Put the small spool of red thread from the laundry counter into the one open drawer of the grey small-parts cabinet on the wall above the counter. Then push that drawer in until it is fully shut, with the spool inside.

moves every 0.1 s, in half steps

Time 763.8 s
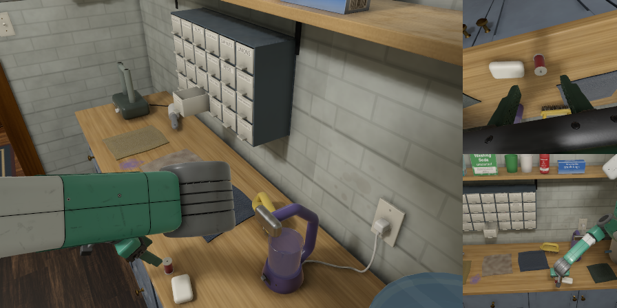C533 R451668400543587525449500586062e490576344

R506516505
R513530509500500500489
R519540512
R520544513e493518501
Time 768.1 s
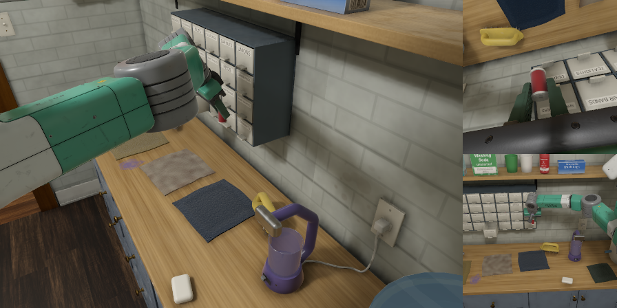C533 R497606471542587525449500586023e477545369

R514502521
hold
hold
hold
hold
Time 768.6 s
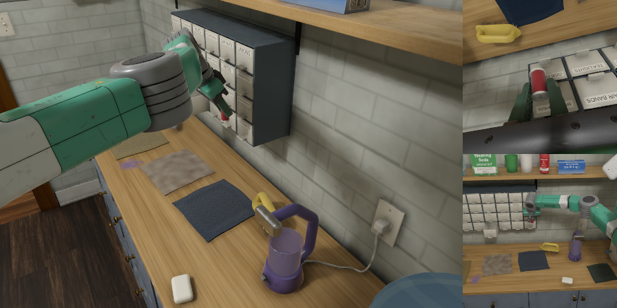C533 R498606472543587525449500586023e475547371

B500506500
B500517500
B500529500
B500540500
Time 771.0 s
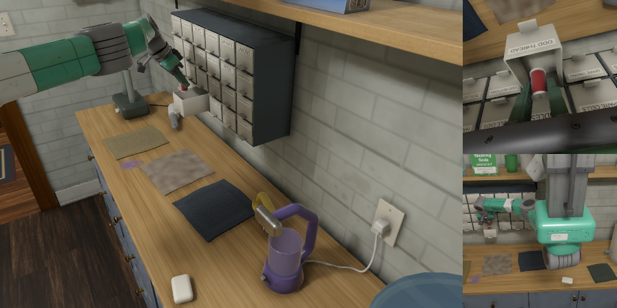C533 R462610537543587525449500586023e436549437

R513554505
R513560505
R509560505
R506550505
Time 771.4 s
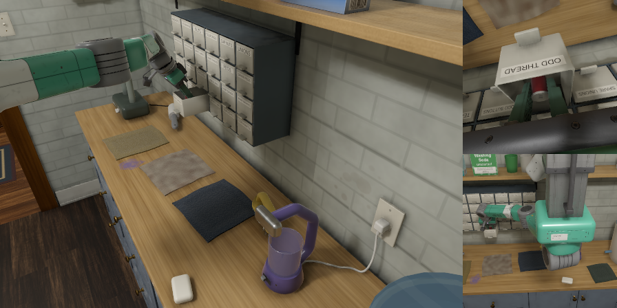C533 R464624539543587525449500586023e433557439

R505538503
R504528502500502500500e488510505
R502518501
R499508502
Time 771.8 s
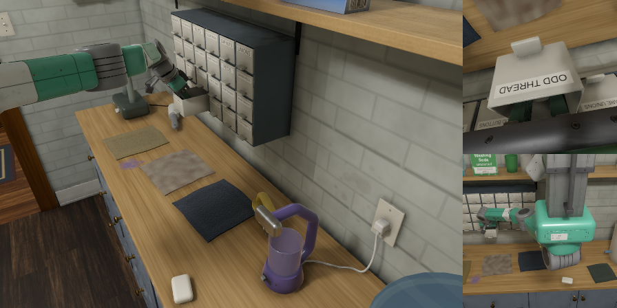C533 R465629539543587525450500586023e430560440

R500504500
hold
hold
R500500500
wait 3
R500500500500500500511
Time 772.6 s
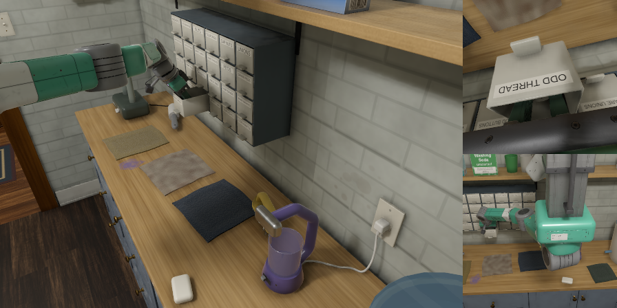C533 R465629539543587525450500586026e430560441

R501502498
hold
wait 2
R500498500
R498490499
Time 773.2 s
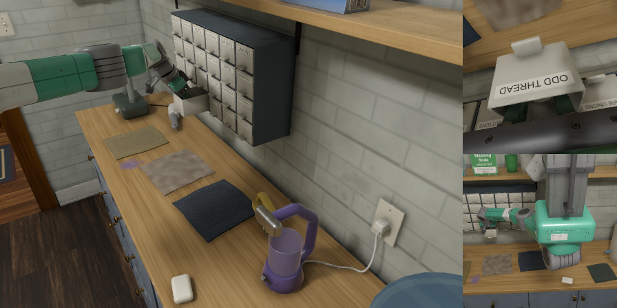C533 R465629539543587525450500586034e430561440

R493470496501500498500
R490450493503500495500
R487432491503500495500
R475432487505500491500e529450475
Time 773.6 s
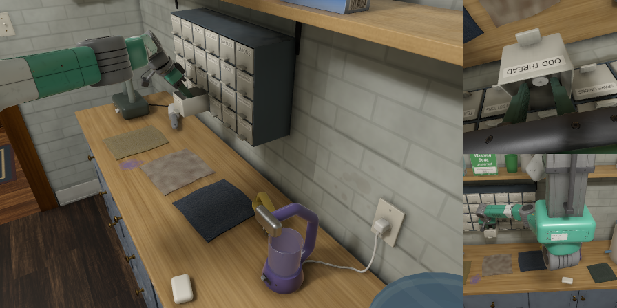C533 R463620538546585526450500586034e435555437

R459450479508500484500e530454473
R447476468513500480497e530464468
R440498464514500478500
R444514469512500477496
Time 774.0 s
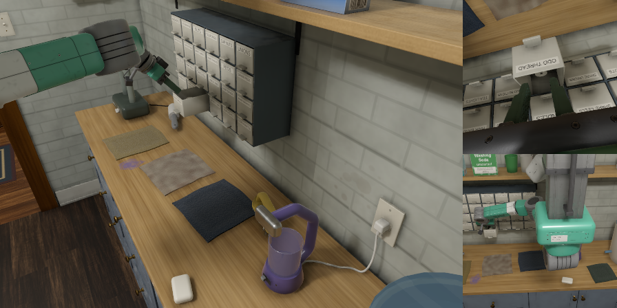C533 R453613532557575533449500586031e441547431

R459534479512500477500
R484550492510500480497
R507550504507500486500
R522536514505500491500e488522510
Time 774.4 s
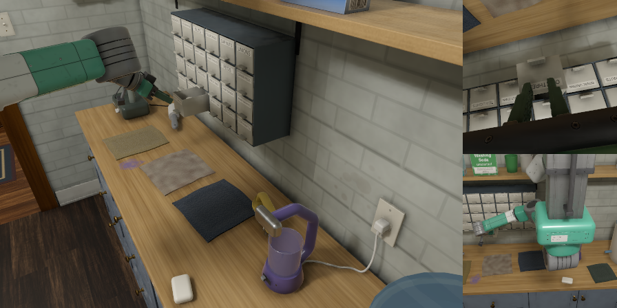C533 R448622529567563539449500586024e440552432

R535518519e492510507
R543506525e493506505
R554504530e493512505
R562498537e488512510
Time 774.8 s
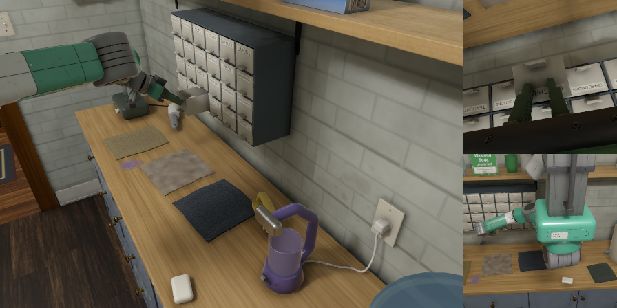C533 R455624533568562539449501586024e438555434

R566498537e485514512
R563498535
R556498531
R543498525
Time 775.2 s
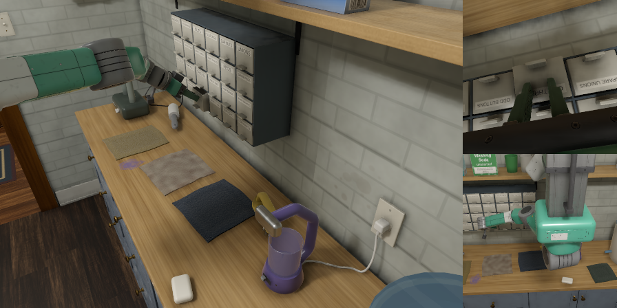C533 R470624542568562539449501586024e434559438

R526498516
R510500507
R504500502
R504500502
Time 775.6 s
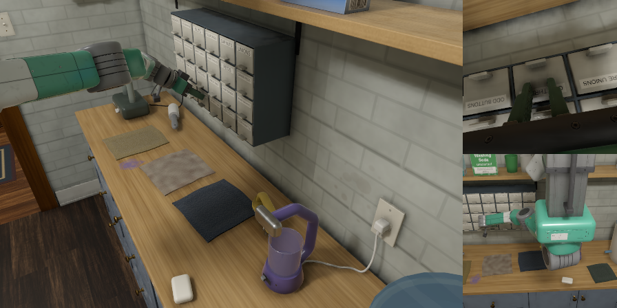C533 R474624544568562539449501586024e432560439

R505500503
R505500503
R507500504
R509500505
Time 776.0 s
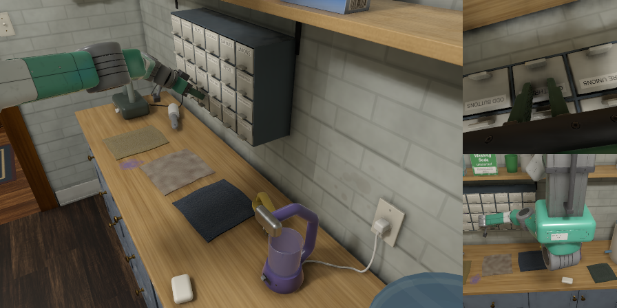C533 R474624544568562539449501586024e432560439

hold
hold
R493498496
R474496484503500499515e520484488
R446494470e528474481
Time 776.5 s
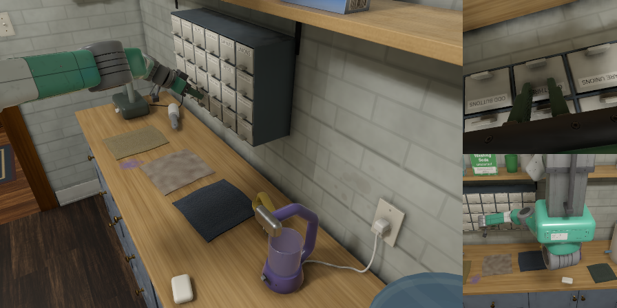C533 R472624543568561540449500586034e434559438

R429490459500500500526e530470477
R424486456e525470477
R427486458497500501511e518476482
R442490468e510482489
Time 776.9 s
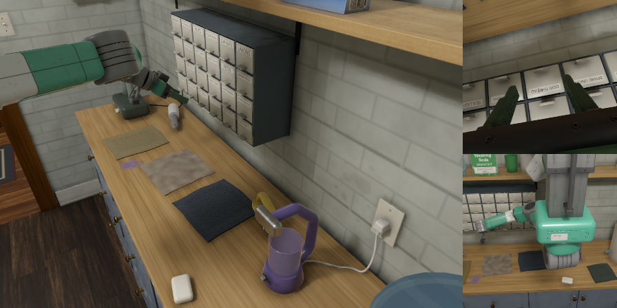C533 R456621534568561540449500586070e439553433

R460494477e505486496
R480496487
hold
hold
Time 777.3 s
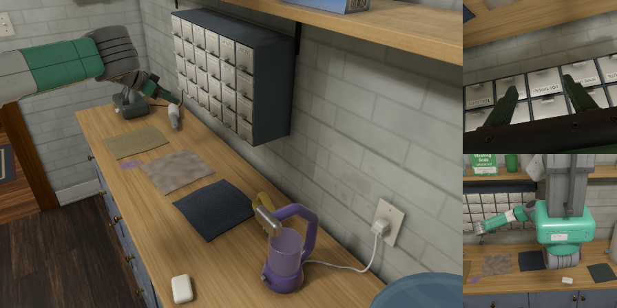C533 R451620531568562540449500586070e440551433

hold
hold
hold
hold
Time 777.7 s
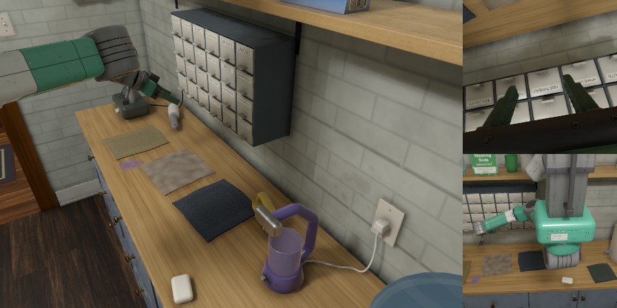C533 R451620531568562540449501586070e440551433

hold
hold
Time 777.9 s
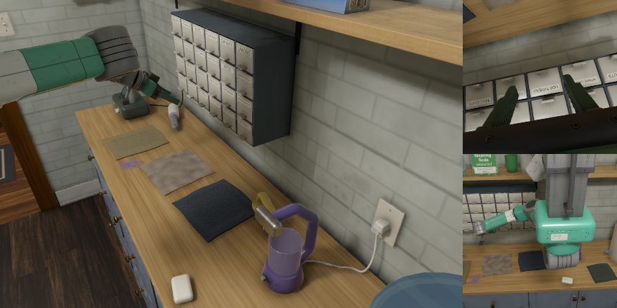C533 R451620531568562540449501586070e440551433

hold
hold
hold
hold
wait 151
done
